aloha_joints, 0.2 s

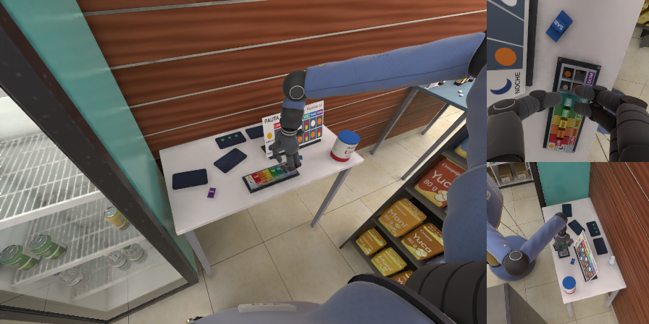R joints 103 50 -117 117 -72 -2 -45, 656 -309 45, 1 -2 -100, -94 -33 0, 18, tips 0 -21 158, 15 20 160, -15 20 160. Torso joints 645. Base. Camera 133 -23 687, 66 -14 -74, -21 -98 0
[1.794, 0.881, -2.046, 2.047, -1.255, -0.031, -0.781, 0.12, 0.000, -0.021, 0.158, 0.015, 0.020, 0.160, -0.015, 0.020, 0.160, 0.645, 0.000, 0.000, 0.000]

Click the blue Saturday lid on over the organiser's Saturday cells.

[1.813, 0.906, -2.067, 2.018, -1.257, -0.053, -1.097, 0.15, 0.000, -0.024, 0.158, 0.015, 0.022, 0.160, -0.015, 0.022, 0.160, 0.645, 0.000, 0.000, 0.000]
